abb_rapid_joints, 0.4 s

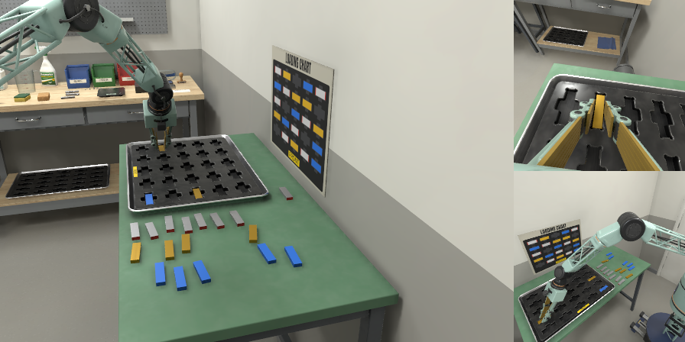R joints -52 64 69 50 27 -79, 630 970 35, 0 57 -82, 100 0 0, 26. Torso joints 227. Base. Camera 534 -812 651, 26 88 -39, 96 -28 0
MoveAbsJ [-52.4,64.1,68.7,49.8,26.9,-78.8], vmax, fine, tool0;
g_MoveTo 26.1;
Set_torso [227.0];
Set_base [0.0,0.0,0.0];

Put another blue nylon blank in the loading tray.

MoveAbsJ [-51.9,61.0,71.0,49.0,27.6,-78.2], vmax, fine, tool0;
g_MoveTo 26.3;
Set_base [0.1,0.0,0.0];
